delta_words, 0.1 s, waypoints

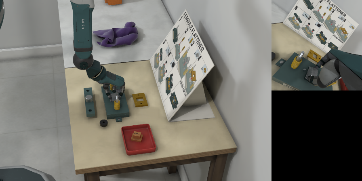R -64 1082 1279, 0 99 11, 100 -1 3, 13, tips 15 26 124, 15 63 126, 7 45 63. Base. Camera 1129, 1 64 77, 100 -2 0

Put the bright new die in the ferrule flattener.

R left 1 down 6 close 12t501519495i504480493m500499502 B500500500
